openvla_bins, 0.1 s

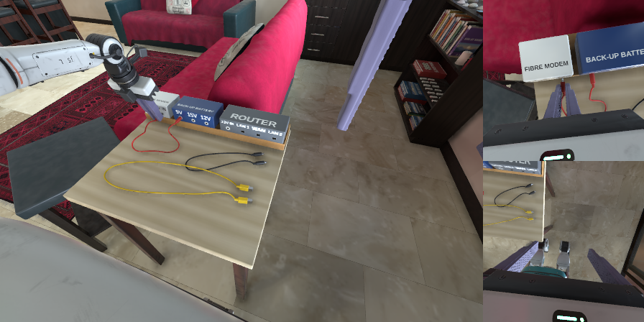R 184 -32 211, 0 66 75, 93 28 -24, 128. L -303 -161 714, 10 42 90, 95 24 -22, 11. Base. Camera 483, 0 -67 -75

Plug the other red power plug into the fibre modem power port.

128 128 128 128 128 128 255 129 126 129 129 128 128 1 128 128 128
